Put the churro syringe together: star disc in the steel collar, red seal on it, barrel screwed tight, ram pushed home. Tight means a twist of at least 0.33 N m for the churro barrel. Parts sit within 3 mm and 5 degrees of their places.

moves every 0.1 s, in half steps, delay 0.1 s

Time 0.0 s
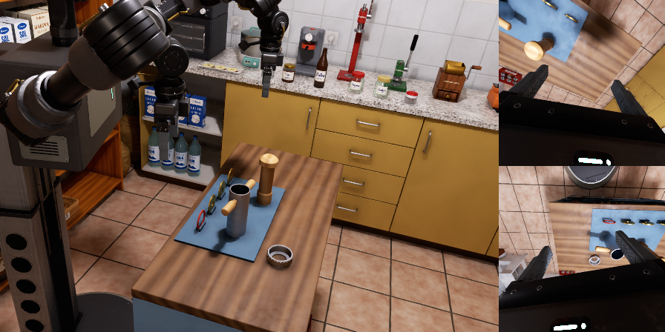C530 R464626482500600500504500600110e457547420 L525623589500600500504500600110e473552622

hold
B500500496
B500500486
B500500472
R499500496 B500500459
L500498492 B500500448
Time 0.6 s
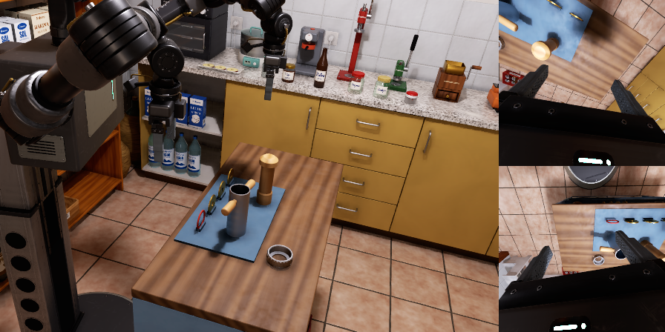C530 R461626478500600500510500600110e453547417 L528623582500600500509500600110e477552618

B500500438
R498500498 B500500430
L500500498 B500500426
R498500500 B500500424
B500500425
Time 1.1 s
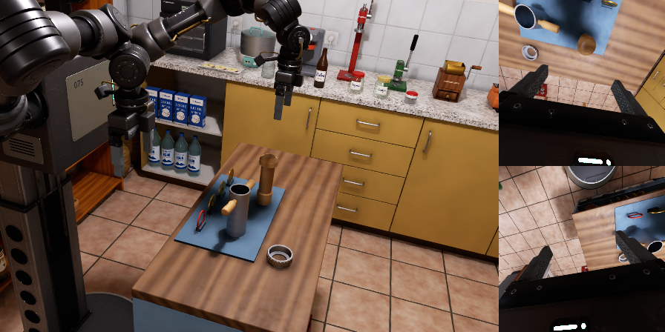C530 R446626458500600500534500594110e424547402 L537623542500600500533500594110e495552592

B500500428
B500500436
B500500445
B500500454
L501500506 B500500466
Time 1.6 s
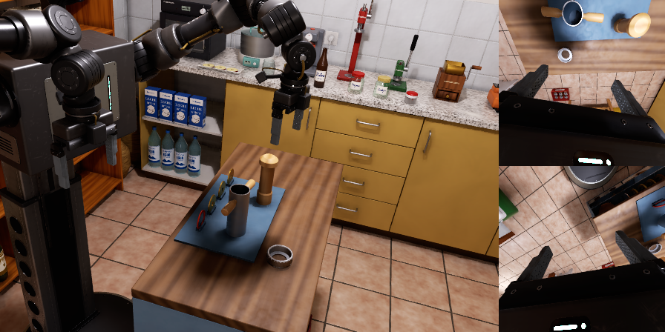C530 R427626444500600500556500583110e391547395 L535623503500600500555500583110e507552561

B500500480
L501500504
R503498505 L501500504
hold
R502500502
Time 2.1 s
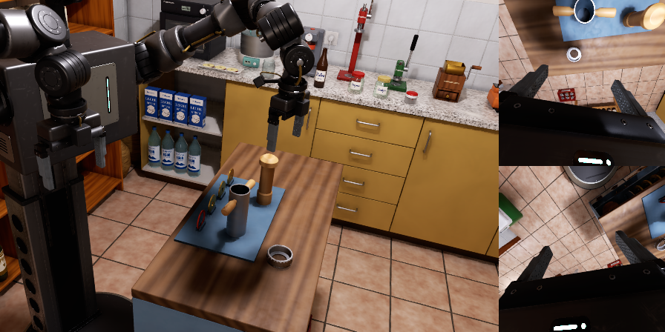C530 R423626442500600500560500580110e382547395 L534623496500600500559500580110e509552552

hold
hold
hold
hold
hold
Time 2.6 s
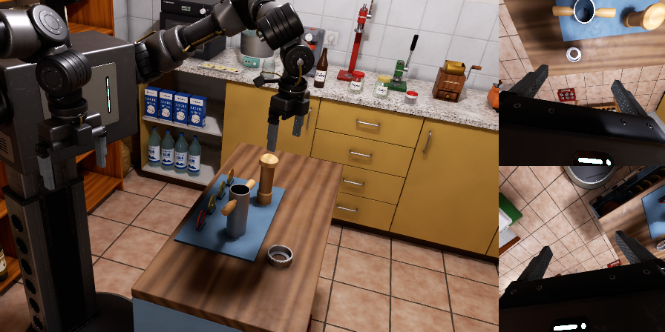C530 R423626442500600500560500580110e382547395 L534623496500600500559500580110e509552553

L493514513496514501494e505498527
L484530529491532502482e510498559
L471552551487554505500e521512596
L462570568480570508470e530534616
L455584581477584512500e530554626
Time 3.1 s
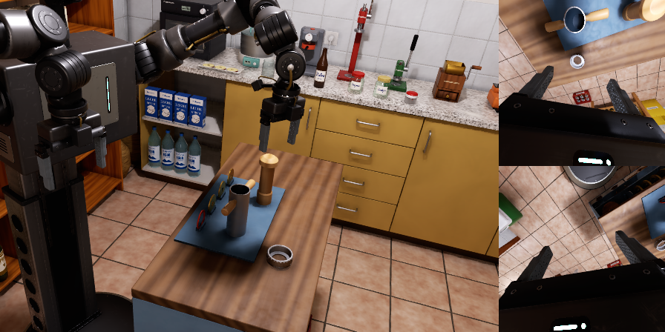C530 R423626442500600500560500580110e382547395 L529632503497600493580507559086e512552564

L452586586475590511485
L448588585475590511500e522584615
L446590585475590511485e514588601
L448590587475592511500e507586587
L449588590476592509486e501582576
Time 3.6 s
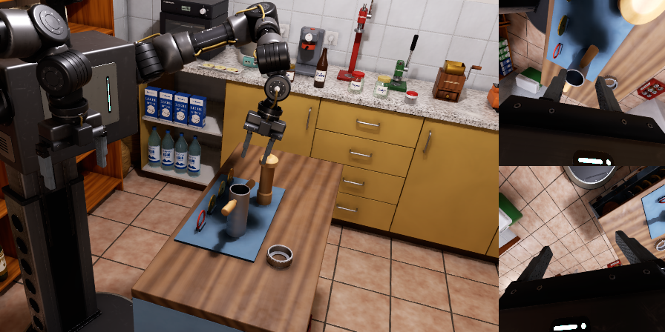C530 R423626442500600500560500580110e382547395 L516655526476595482596520479049e518571595

L449586590478590510500e499574557
L452580584478586510491e497566546
L459570573480576508500
L468556559485560505497
L477540542489542504500
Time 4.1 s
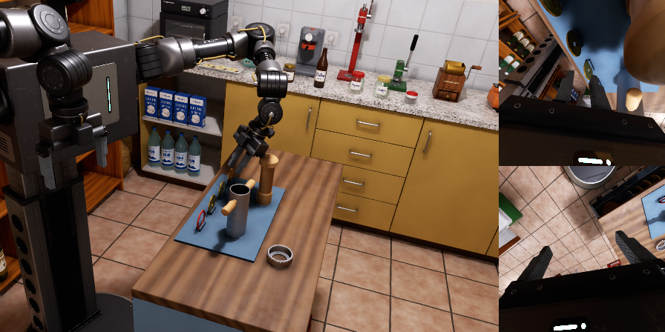C530 R423626442500600500560500580110e382547395 L504676548457589489552515416024e517590610

L486526528493528503500
L493512513498514502500
hold
L500500500
hold
L500500500500498498500
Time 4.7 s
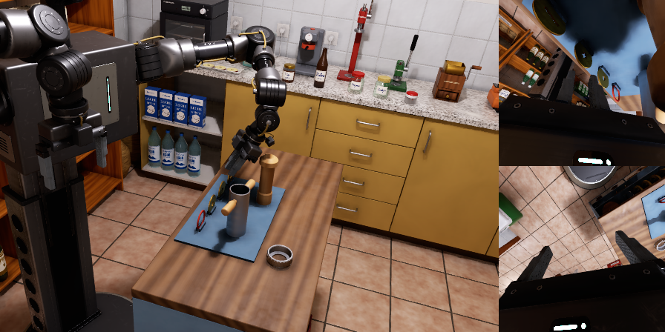C530 R423626442500600500560500580110e382547395 L501681553453588494536512408024e517593611

L496504499504484491500
L494512499509466484500e489516526
L490518500515450475500e488520528
L488520500520440471500e495512513
L488518500520436469500e504500493
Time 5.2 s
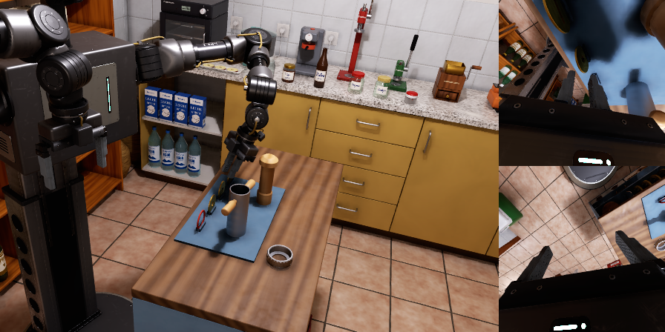C530 R423626442500600500560500580110e382547395 L500684553469595491562513423024e515595615

L488520500519436467500
L490520500518442471500
L491518502515448475500
L493520503511464484500
L496524501506482491500
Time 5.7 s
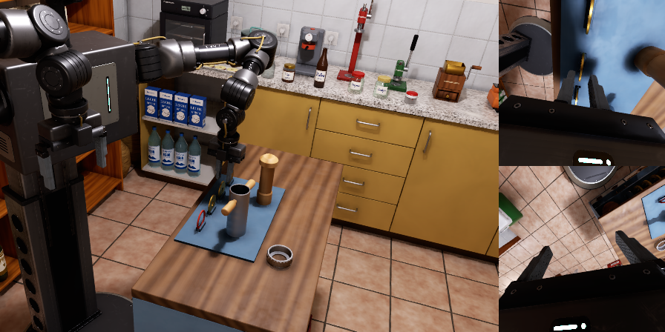C530 R423626442500600500560500580110e382547395 L497689553498600498594501466024e519595606

L498526502
L500522502
L500514502
L500504500500500500476
hold
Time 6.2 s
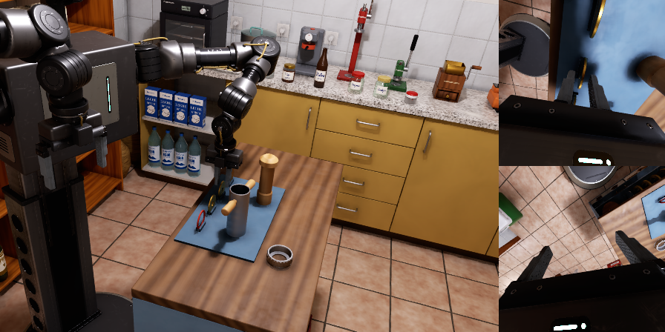C530 R423626442500600500560500580110e382547395 L497695553500600500596500471024e521599601

hold
hold
hold
hold
L500478500
L500456500
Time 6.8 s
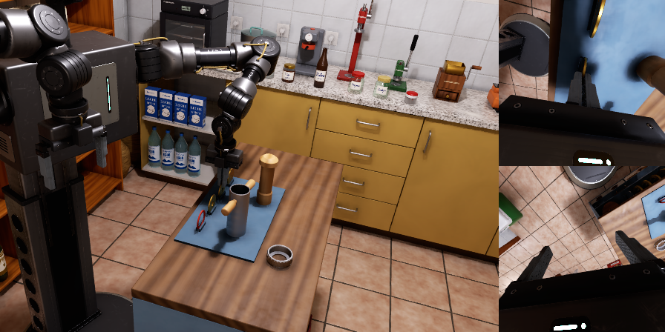C530 R423626442500600500560500580110e382547395 L497694553500600500596500471004e521599601

L505440495498506502500
L513432488493514503500e482444527
L531418476485530503500e472442549
L548404463476544505500e462458566
L558394457472554507500
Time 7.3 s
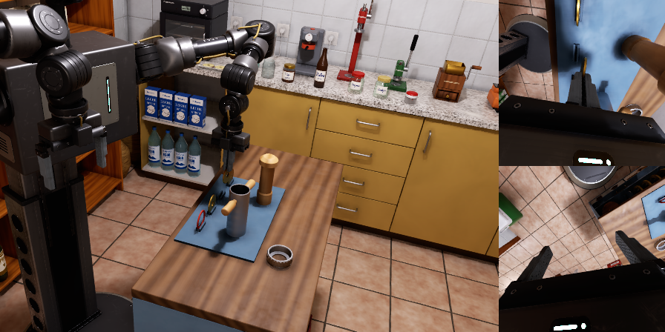C530 R423626442500600500560500580110e382547395 L501676549498600492590498456004e517587608

L561392453468558506500
L560406447467560503500
L557430440467558501500
L557460432466556497500
L554490425462552494500e516502473
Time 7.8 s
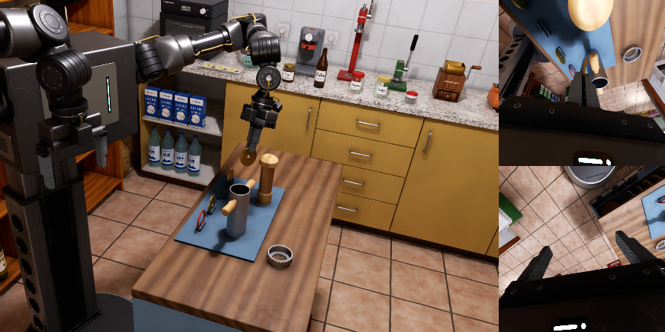C530 R423626442500600500560500580110e382547395 L517652535483593468556482419004e511583617

L552522417459550490500
L548550412458550487500
L547572408454548485500
L546582403452546484500
L544586403453546482500
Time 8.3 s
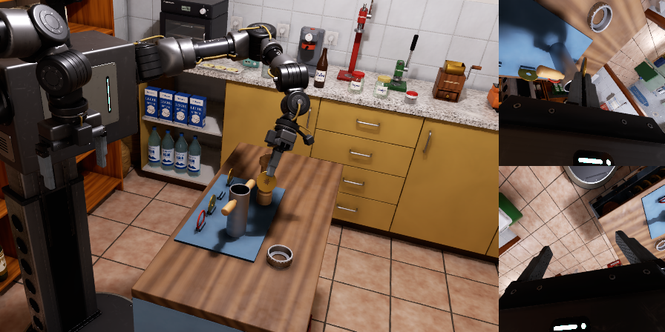C530 R423626442500600500560500580110e382547395 L530662512471579446511447416004e518589606

L544586405455544483500
L541584410456542485500
L535576417460538486500
L525566436470530488500
L517556458479520492500
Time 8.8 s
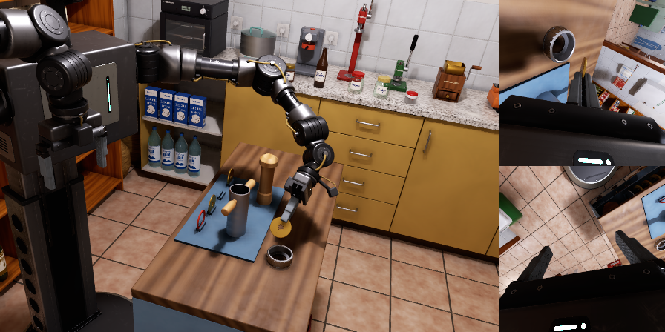C530 R423626442500600500560500580110e382547395 L542683489456560433474420446004e526608580

L507546477489510496500
L502536490494504499500
L498520498
L498508500
hold
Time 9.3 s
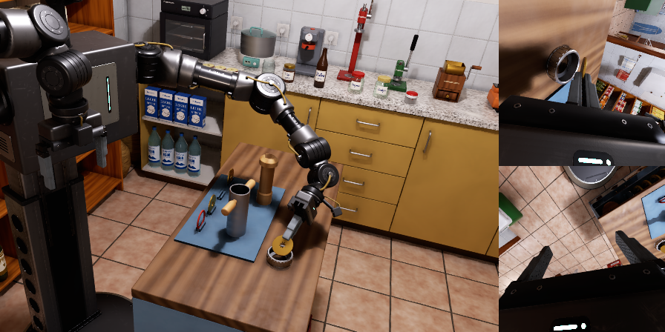C530 R423626442500600500560500580110e382547395 L543692485452555432468417455004e525618569

hold
L498512502
L498524502
L496530501
L496526499
L496522499
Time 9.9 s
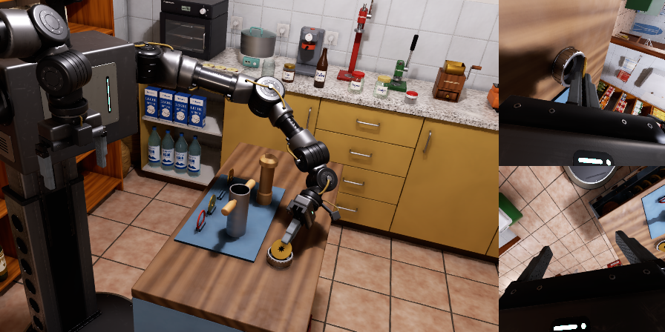C530 R423626442500600500560500580110e382547395 L543696485452556432468417454004e525621567

L495516497
L496508497
hold
hold
hold
L500500500500500500515
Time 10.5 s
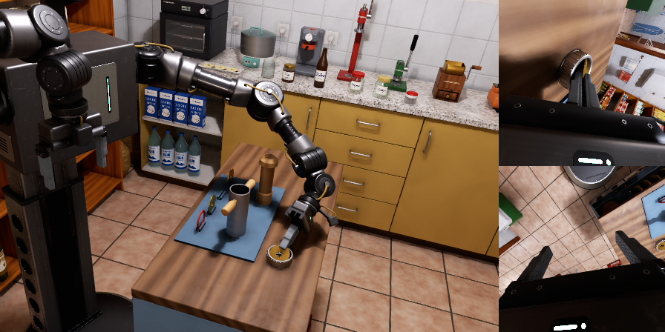C530 R423626442500600500560500580110e382547395 L542700484453556432468417454004e524624566

L500500500500500500506
hold
hold
L498500500507500495500
L500498500519500486500
L500496500527500479503
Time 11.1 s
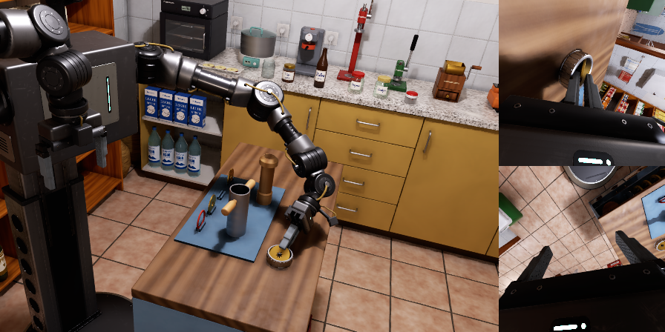C530 R423626442500600500560500580110e382547395 L542700484453558433467418453009e525623566

L500498502531500478500
L503494507526500483500
L506486509
L511474518504500499500
L515458526502496500500
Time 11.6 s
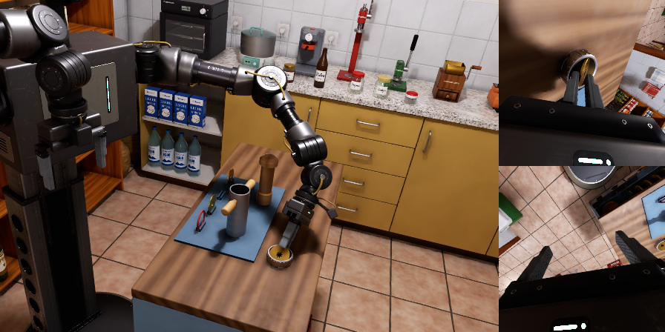C530 R423626442500600500560500580110e382547395 L543699485464577447456436437012e526610563

L501436527511484504500
L475414523524466511500
L454398517534452513503
L443392519540444516500
L434396521542440517500
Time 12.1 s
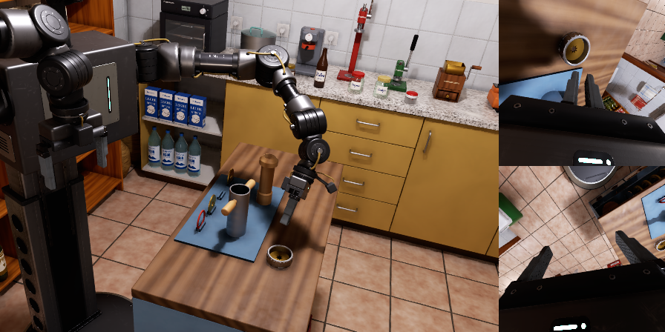C530 R423626442500600500560500580110e382547395 L540681491470582452476445420014e526596574

L423410525542438515500
L411430529540438512503e486436509
L398450532537436509500e487446504
L389470535535434507500e490458490
L389492535533434507500e493468472
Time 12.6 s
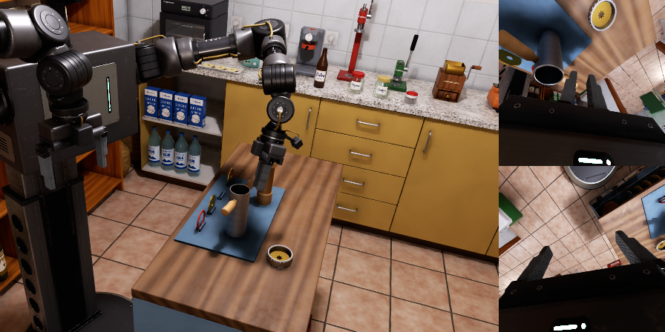C530 R423626442500600500560500580110e382547395 L518659498483594470533476409018e523579580

L396520532532432502504e498478449
L406550530529432500500e499494424
L419574526527434497500
L432588523525436497500
L447588518519446496500
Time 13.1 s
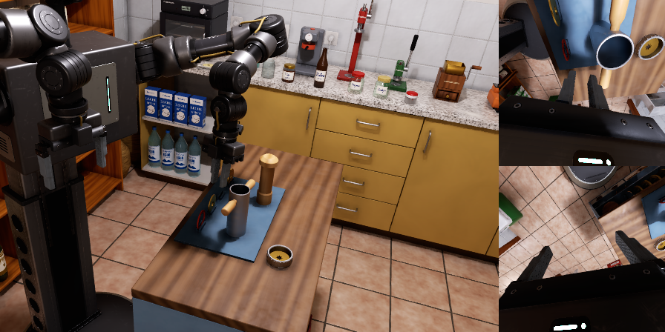C530 R423626442500600500560500580110e382547395 L492667507495599489582497442022e522575564

L462580515513460495500
L478562510509476498500
L489544506504488499500
L498528502
L500514502
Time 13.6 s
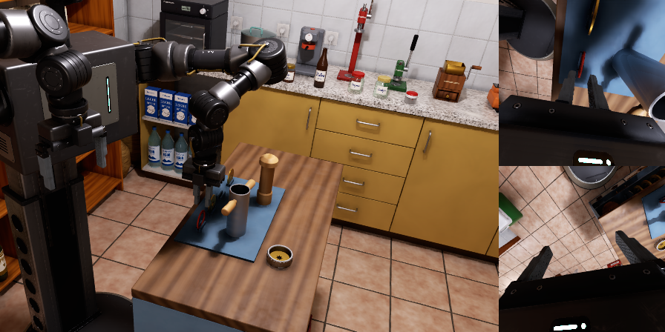C530 R423626442500600500560500580110e382547395 L484686510500600500596500471022e522588546

hold
hold
L498498500
L498504500
L500514500
L500522500e503512496
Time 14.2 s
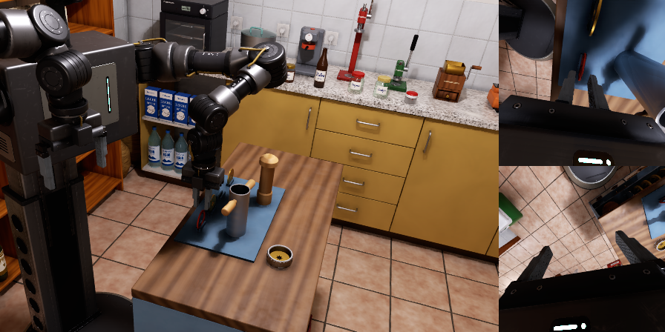C530 R423626442500600500560500580110e382547395 L483688510501600500596499471022e522590546

L500526500
L500524500
L500520500
L500512500
L500506500
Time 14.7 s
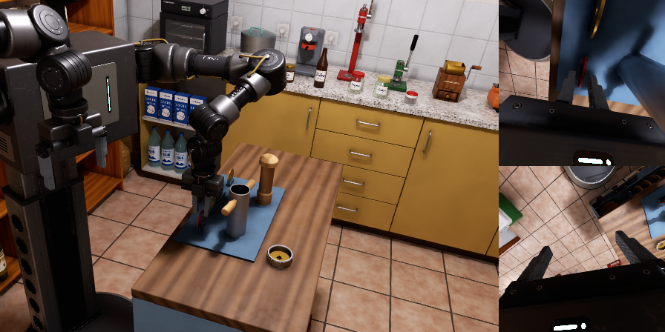C530 R423626442500600500560500580110e382547395 L483694510500600500596500471022e523594544

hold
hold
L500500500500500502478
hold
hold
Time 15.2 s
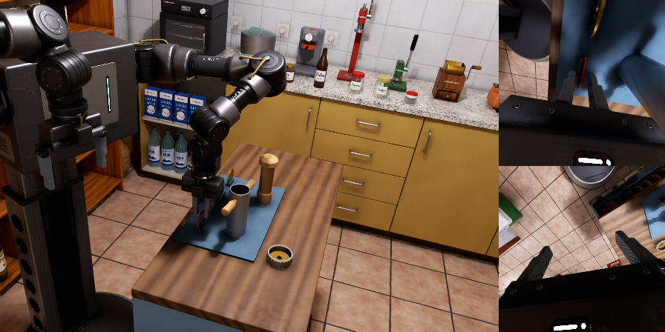C530 R423626442500600500560500580110e382547395 L484695510500600500596500471022e523595545

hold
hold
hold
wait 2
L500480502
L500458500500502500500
